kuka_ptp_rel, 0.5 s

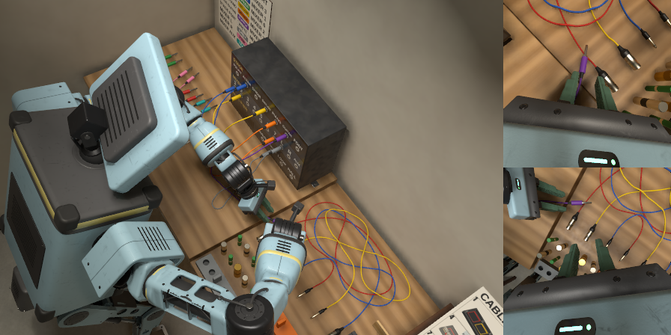R joints -23 119 31 118 101 -43 -1, 474 -305 176, 26 27 -93, 70 -71 -1, 30. L joints 99 -1 -103 75 59 -44 35, 524 -165 42, 33 -46 -82, -82 -57 0, 30. Torso joints 437. Base. Camera 10 -743 1519, 32 43 -84, 84 -53 5

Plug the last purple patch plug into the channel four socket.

R: PTP_REL {A1 0.03, A2 0.04, A3 0.00, A4 0.06, A5 -0.05, A6 0.00, A7 0.12}
L: PTP_REL {A1 -2.50, A2 -7.28, A3 0.78, A4 -15.57, A5 7.69, A6 1.29, A7 -11.14}
L: GRIP(22.0)
